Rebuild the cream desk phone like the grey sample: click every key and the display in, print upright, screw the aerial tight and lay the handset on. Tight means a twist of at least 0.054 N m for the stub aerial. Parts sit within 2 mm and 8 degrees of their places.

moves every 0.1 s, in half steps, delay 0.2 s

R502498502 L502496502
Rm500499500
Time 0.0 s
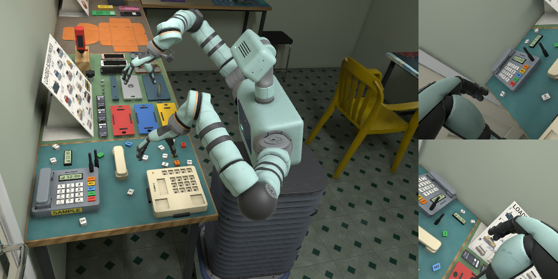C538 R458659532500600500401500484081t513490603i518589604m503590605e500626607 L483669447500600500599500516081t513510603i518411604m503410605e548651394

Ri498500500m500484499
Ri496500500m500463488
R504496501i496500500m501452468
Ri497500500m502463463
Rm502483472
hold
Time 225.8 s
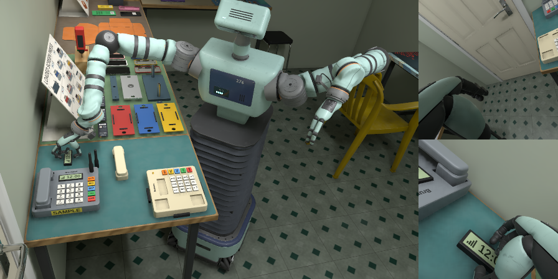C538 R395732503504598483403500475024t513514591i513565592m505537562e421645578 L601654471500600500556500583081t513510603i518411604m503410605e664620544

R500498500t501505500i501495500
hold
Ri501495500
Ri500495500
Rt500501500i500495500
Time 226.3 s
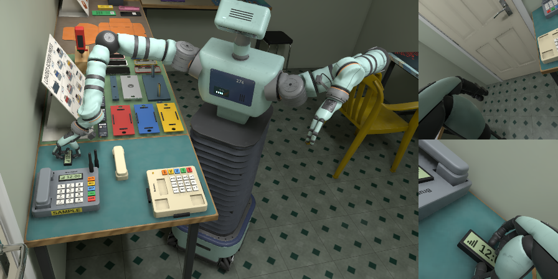C538 R395732503504598483403500475018t514518591i514560592m505537562e421645578 L601654471500600500556500583081t513510603i518411604m503410605e664620544

Rt500503500i500495500
Rt500501499i501498499
Rt500505498i501495497m500500498
Rt501509497i502492496m500500497
hold
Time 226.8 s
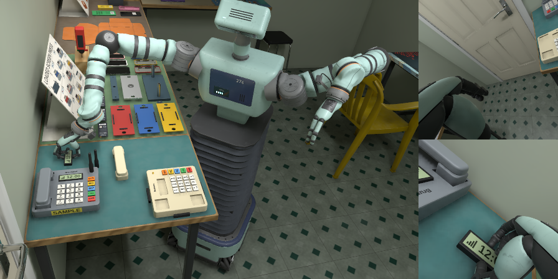C538 R395732503504598483403500475015t514519590i515556591m505537562e421645578 L601654471500600500556500583081t513510603i518411604m503410605e664620544

Rt501510497i502489496m500500497
hold
Rm500500497
hold
R501494502
R503476503i501489495m500500498
R508454503
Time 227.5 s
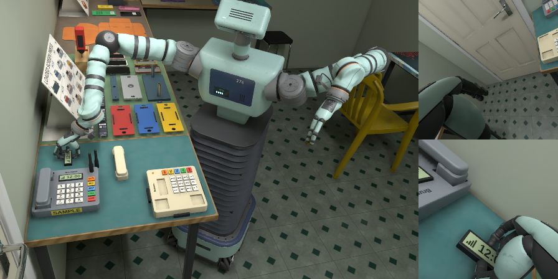C538 R395732503504598483403500475014t514520591i515556592m505537557e421645578 L601654471500600500556500583081t513510603i518411604m503410605e664620544

R530430510501500497500
R554416517m500501498
R583430525501502497500
R607454531500502496500
R618472533500500496500e507478508
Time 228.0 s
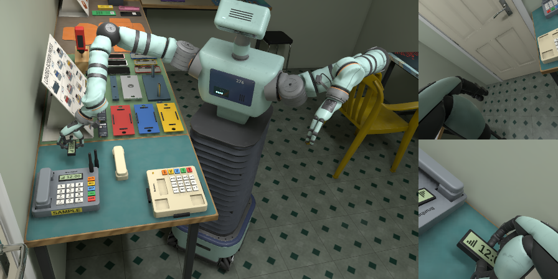C538 R404716506505598483403501475014t515520591i515556592m505537554e422636586 L601654471500600500556500583081t513510603i518411604m503410605e664620544

R623486533500500496500e510478492
R624494526500500496500
R625498517502500493500
R626498498
R622498478500500496500
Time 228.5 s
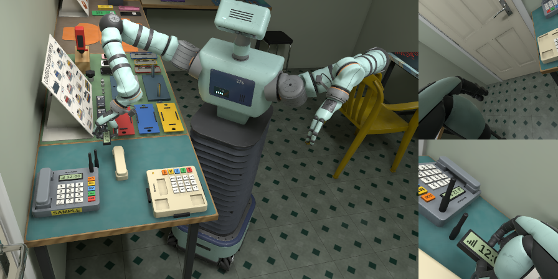C538 R433711513508598482403503475014t515521591i515556592m505538553e423632586 L601654471500600500556500583081t513510603i518411604m503410605e664621544

R613498453500500494500
R601498430500500494500
R588498412500500494500
R575500402500500494500
R566502394
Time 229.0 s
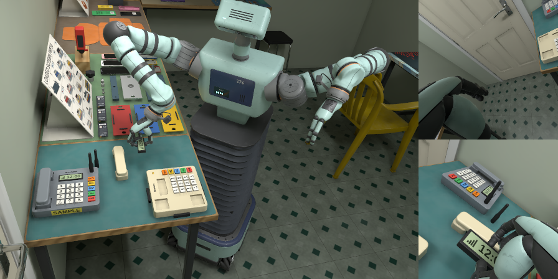C538 R465711503512598482403507476014t515520591i514556592m505538553e434630559 L601654471500600500556500583081t513510603i518411604m503410605e664621544

R560506395499500496500
R552518408496500495500
R542530427
R522534459
R507530484
